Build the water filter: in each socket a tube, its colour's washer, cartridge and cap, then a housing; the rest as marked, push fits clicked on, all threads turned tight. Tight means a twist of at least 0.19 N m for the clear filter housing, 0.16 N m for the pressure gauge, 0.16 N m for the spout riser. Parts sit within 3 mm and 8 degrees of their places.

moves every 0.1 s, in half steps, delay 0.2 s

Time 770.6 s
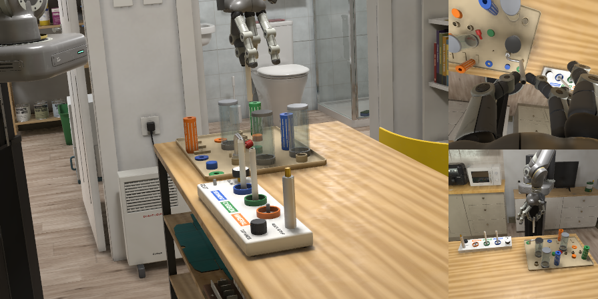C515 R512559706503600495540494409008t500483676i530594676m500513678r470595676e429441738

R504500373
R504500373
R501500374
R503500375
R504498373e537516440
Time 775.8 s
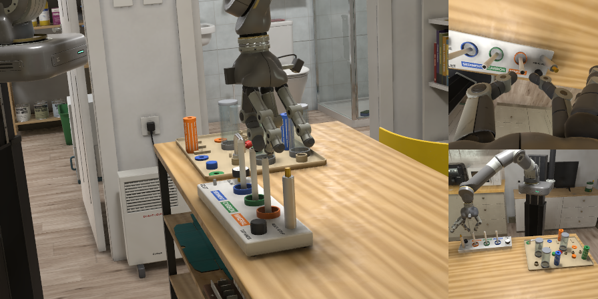C515 R514584603503600493540492409023t500476676i530625657m500522678r470625657e462467678

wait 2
Rt500499500m500501500
Rt500488504m500512503
Rt500465507m500534506
Rt500445503m500555502
Rt500447498m500554496
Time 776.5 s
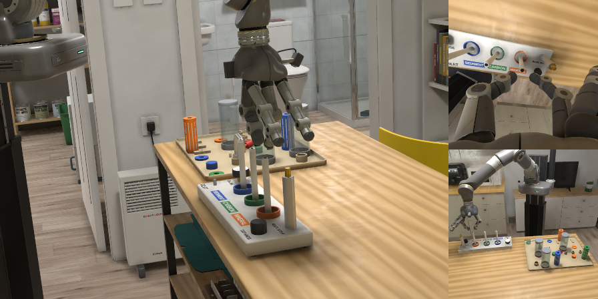C515 R514583603503600493540493409036t500470678i530625657m500529680r470624657e462467678

Rm500536493
Rt500479493
Rt500489496m500506498
Rt500494497
R499498504t500502499m500495500
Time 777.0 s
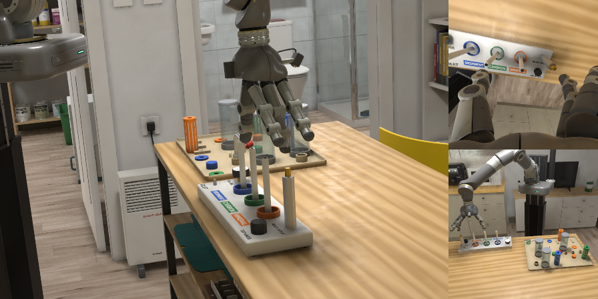C515 R514583603503600493540493409152t500412678i530625657m500589678r470624657e462467678

R497498522500494500500t500511499m500487500e500492519
R494498546500486500500t500511499m500488500
R490496577500474500500t500510499m500489499
R487496599501464498500t500508500m500489500
R483494613503454499500t500507500m500488500
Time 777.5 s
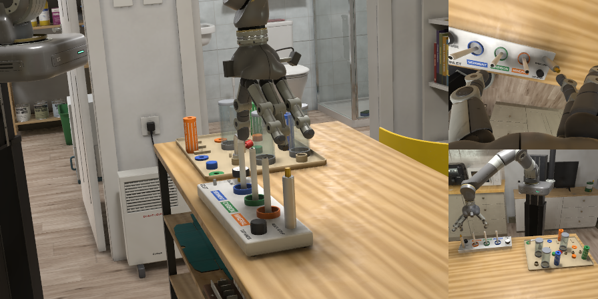C515 R513583610504600494547493412135t500419676i530625657m500578678r470624657e460461684

R481494619502446501500t500507500m500488500
R483494620502440501500t500507500m500488500
R485496622504438501500t500507500m500488500e462454532
R483496620504434501500t500508499m500488500e462460528
R483496620504428501500t500509500m500488499
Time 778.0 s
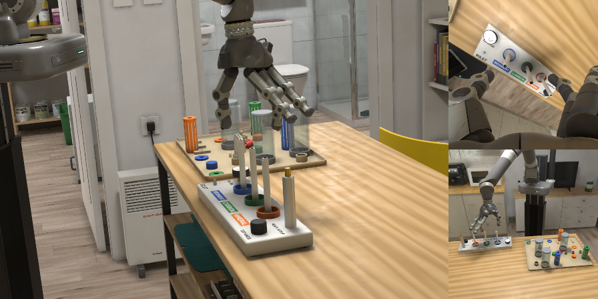C515 R509582642507600498584493446107t500429676i530625657m500559678r470624657e449446695

R485494622503426502500t500509500m500488493
R485494622503424502500t500510500m500488488
R485496622505422503500t500510500m500488484
R485496622505420503500t500510500m500496493
R486494620503418502500t500509498m500497494
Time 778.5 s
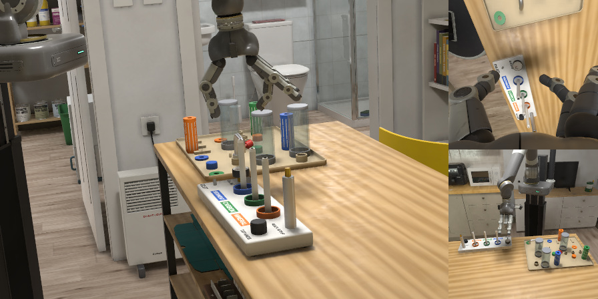C515 R505580676505600505599494514074t500442676i530625657m500539669r470624657e440437701

R485494622502418504500t500511491e490494529
R484496623502420504500t500512486e495500533
R486496623502420504500t500511484e498502532
R486494620502420504500t500513494i500498502m500490496r500497502
R485494622501422506500t500498501i500500499m500501500r500500499
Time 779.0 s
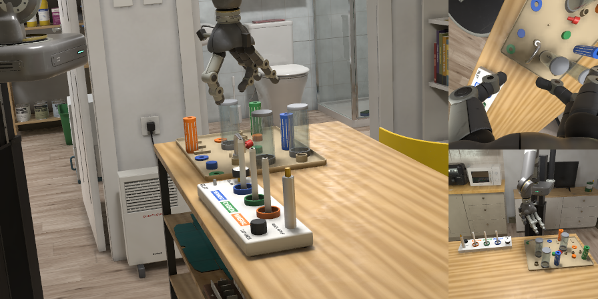C515 R500579710497600508559496580052t500459666i530625657m500534660r470624657e437436708

R484496623499424504500t500499498i500500499m500502501r500501499
R484496623501426503500t500498496i500502498m500505502
R484496623501430503500i500503497
R484494623501434503500t500500499i500503497e505522554
R485496624499438502500i500505496
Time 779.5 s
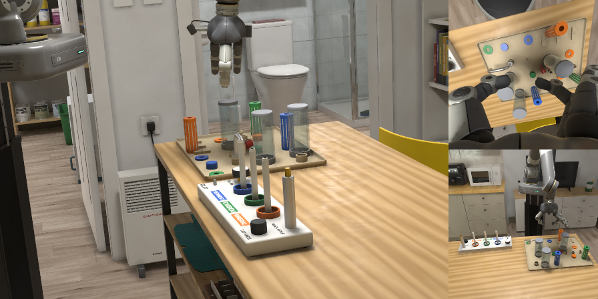C515 R495578744489599502489497599047t500464658i530621660m500533660r470625657e438439719

R485496624499442502500
R483502620499446502500
R484514616499454502500
R487542597500464500500
R490570570500474500500i500502498
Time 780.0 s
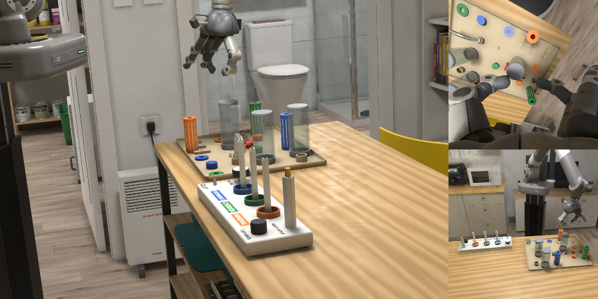C515 R491577778487599493437497577047t500464658i530623658m500534660r470625657e440449736

R496598536
R500614512501498498500e527568535
R501616498e527566528
R499604497e526562519
R501578496e518548512
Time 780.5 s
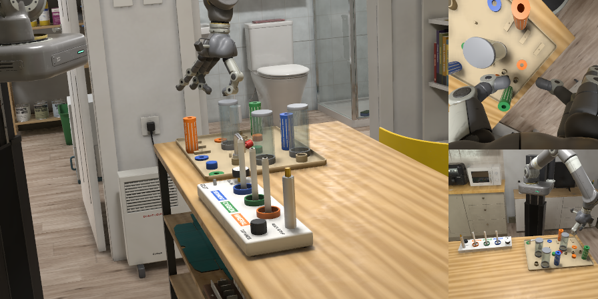C515 R489601792488599490425498566047t500464658i530623659m500534660r470625657e448467747

R501552496e512532508
R501524498e506514502
Re503504499
hold
hold
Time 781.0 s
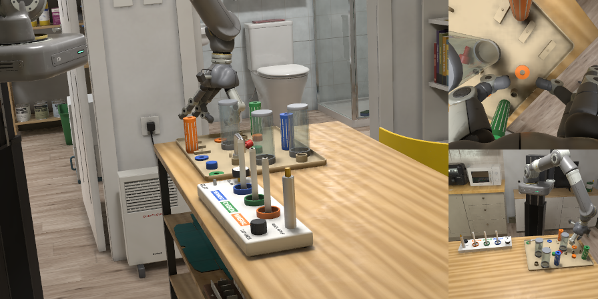C515 R489617791489599491425498566047t500464658i530623659m500534660r470625657e451476750

R502518501502504501500
R501538503500506500500
R501548503500504500500
R501546503
R501536498
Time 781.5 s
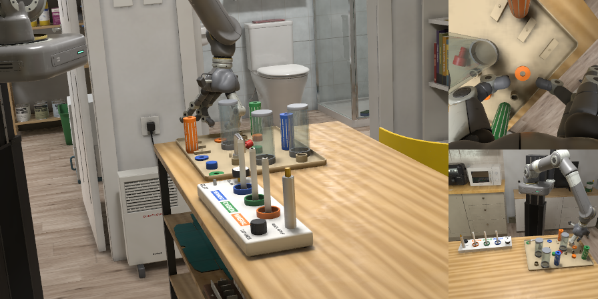C515 R489623792488599491427497568047t500464658i530623659m500534660r470625657e452481751

R501522498
R500510500
hold
hold
Rt500503500i500502498m500496500
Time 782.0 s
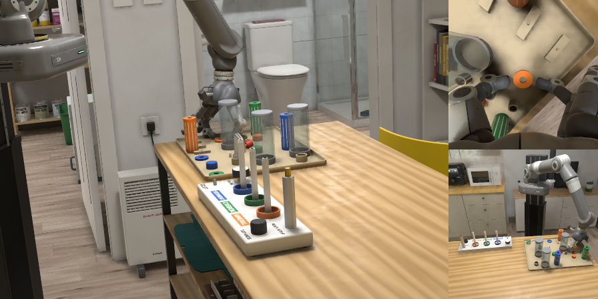C515 R489630792488599492427497569047t500464658i530623659m500534660r470625657e453486751

Rt500504500m500495500
Rm500495500
Rt500506500m500495500
Rt500506500m500495500
Rm500495500
Rt500503500m500495500
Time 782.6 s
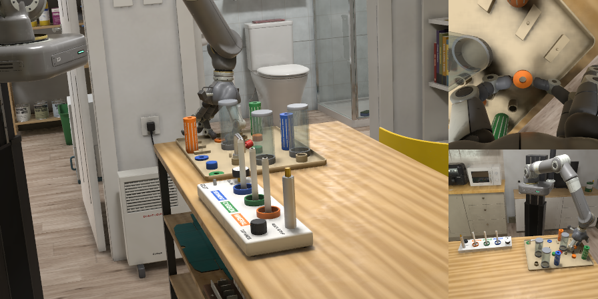C515 R489630792488599492427497569036t500469658i530622659m500528660r470625657e453486751

Rt500503500m500495500
Rt500499499i500502498m500499499
Rt500501499i500499500m500496498r500495504
Ri500495504r500493506
Rt500503499i500494505m500495499r500492506
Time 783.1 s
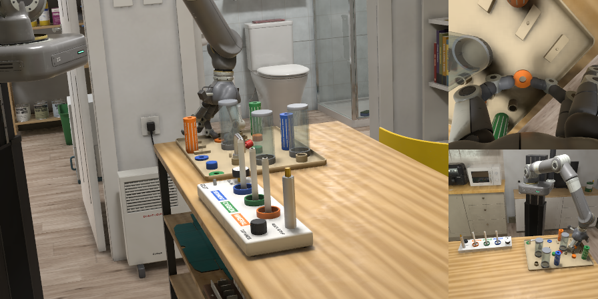C515 R489629792488599492427497569029t500472658i530622660m500523660r470624657e453485751

Ri500496503r500492506
Ri500498502r500492506
Ri500498501m500495498r500492505
R499500497i500498501r500492505
R499488497i500499501r500492505
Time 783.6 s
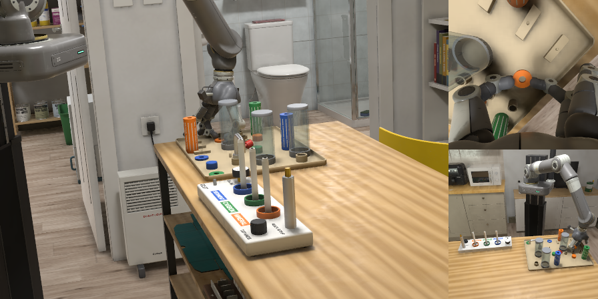C515 R489629792488599492427497569028t500472658i530613666m500523660r470612666e453485751

R500470500
R501442503r500494504
R500418500
R498396499e474426485
R498382496e467418481
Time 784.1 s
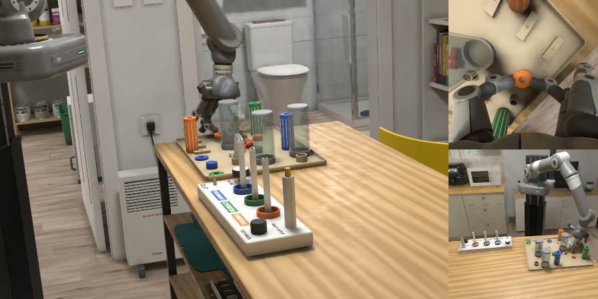C515 R489620792489599492427497569028t500472658i530610669m500522660r470602673e451476749

R503384481500504500500
R507398457499506502500
R511428421499510502500
R515458393500516500500
R515482378500520500500
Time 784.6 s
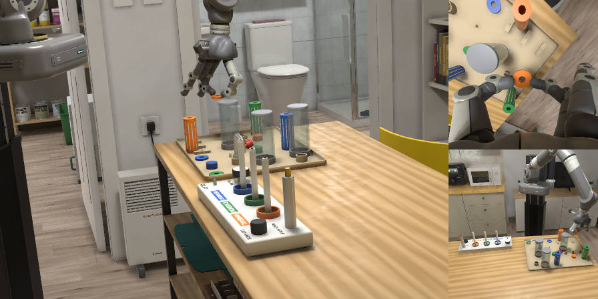C515 R490591785489599493429497571028t500472658i530610669m500522660r470600674e444454738

R517492375499520502500
R518496373499522502500e501474443
R517496372500524500500
R516496374500524500500
R517496372498526499500
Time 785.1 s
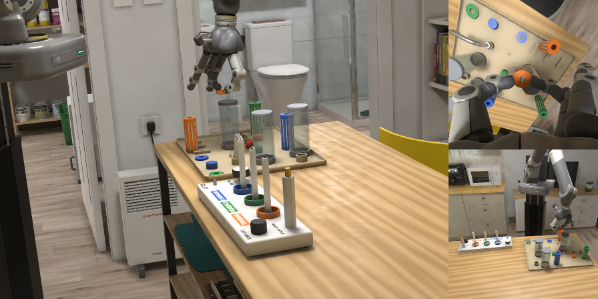C515 R495587751488599496445497583028t500472658i530610669m500522660r470600674e444445721

R517498375498528499500
R516496377499528497500
R516496374501528498500e500492445
R516496374500530500500e502498446
R518496373498530499500e503500447
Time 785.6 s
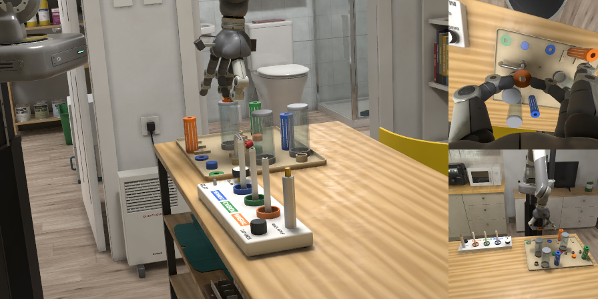C515 R499586717489599499468497595028t500472658i530610669m500522660r470600674e445442704

R517496375499530497500e503502447
R516496374499530497500e505506446
R516498374499528497500e506510447
R516498374498528499500e509514446
R516496377498528499500e509518446
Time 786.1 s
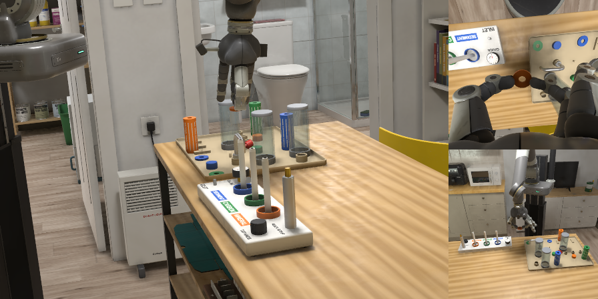C515 R504585682490599502496497600028t500472658i530610669m500522660r470600674e446443689

R516496374499528497500e509520446
R516496374499526497500e509524446
R516496374499524497500e510528444
R517496375499524497500e510532444
R517496375498522499500e511538443
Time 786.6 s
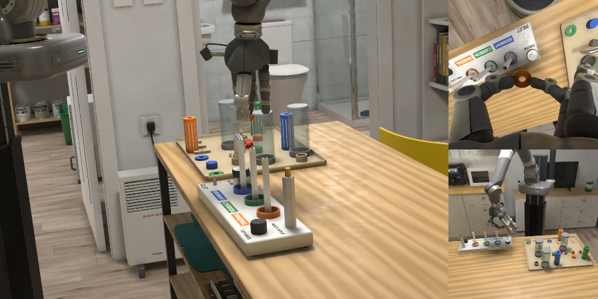C515 R509584647492600504522497597028t500472658i530610669m500522660r470600674e448449673

R515498376498520499500e511544443
R515498383498518499500e510546444
R514496392498514499500e508544448
R510488416499510497500e504532462
R507482445499506497500
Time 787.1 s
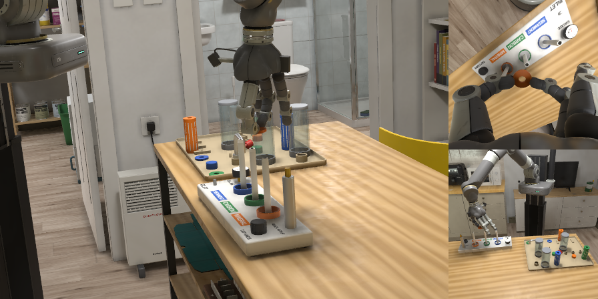C515 R513583613494600506541497591028t500472658i530610669m500522660r470600674e451461657

R505490474
R502504494
R500512500
R500510500
R500506500
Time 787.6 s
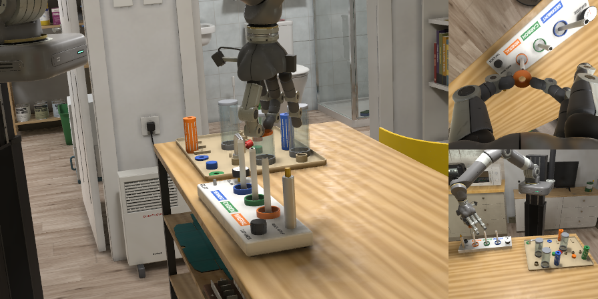C515 R515582602495600506544497590028t500472658i530610669m500522660r470600674e452465654

hold
hold
hold
R499518502
R499536502
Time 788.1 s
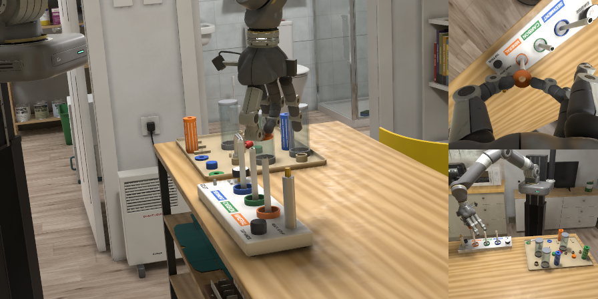C515 R515583602495600506544497590028t500472658i530610669m500522660r470600674e452465654

R502540501
R502534501500502500500
R499530502
R500528500500500500500
R500536500
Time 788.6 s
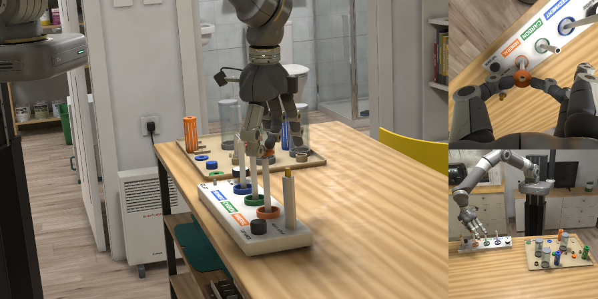C515 R515592603495600506545497589028t500472658i530610669m500522660r470600674e454470652

R500548500
R500566500
R500578500
R500578500
R500566500
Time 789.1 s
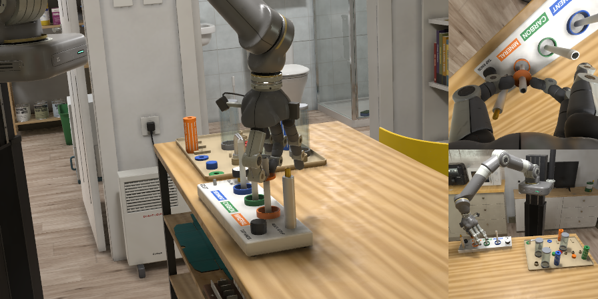C515 R515608603494600506545497589028t500472658i530610669m500522660r470600674e457480649

R499548502
R500528500
R500512500
hold
hold
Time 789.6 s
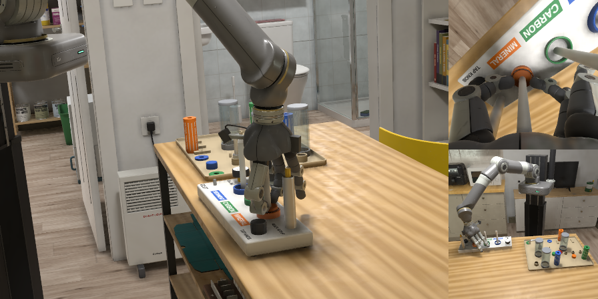C515 R515620603495600506545497589028t500472658i530610669m500522660r470600674e459488647

hold
Rt500502499i500501500m500497499
R500498500t500500501m500499500
Rt500498500m500502500
R500498500t500497500i500499501m500503500
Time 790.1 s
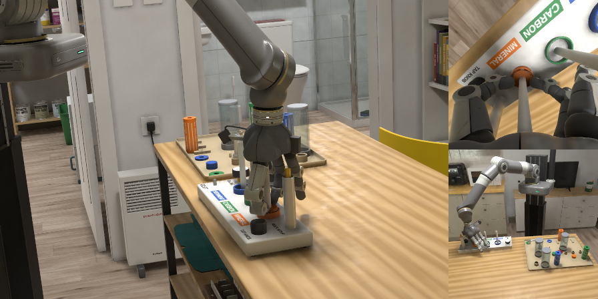C515 R515620603495600506545497589028t500472658i530609669m500522660r470600674e459488647

Rt500494500i500502499m500508500r500506497
Ri500509494m500509500r500515491
Rr500516490
Rr500512491
R500496500t500499500i500505496r500508493
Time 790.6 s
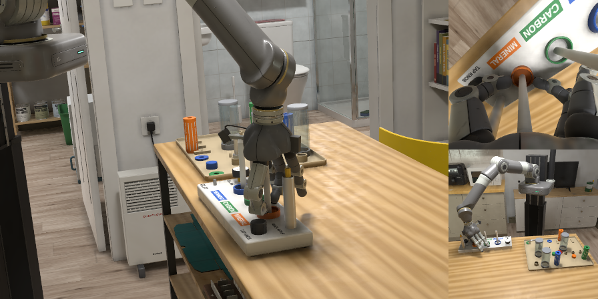C515 R515619603495600506545497589042t500466658i530616665m500531660r470613667e459488647

R500478500i500505496r500508493
R500456500i500505496
R497424505i500505495
R496400514500500500500e484424528
R493388529r500501499e481412540
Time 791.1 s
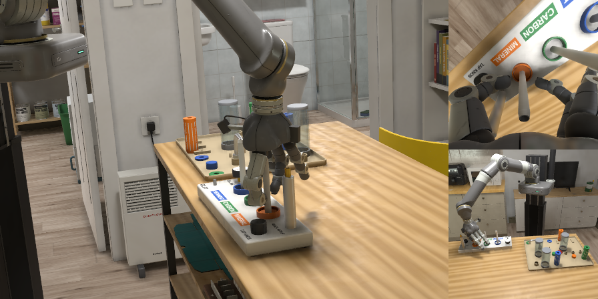C515 R515610603495600505545497590044t500465658i530622659m500533660r470624658e457480649

R489388546500500500500t500499500m500502500
R481400566
R475416586m500501500
R471440606t500499500
R469464616500502500500
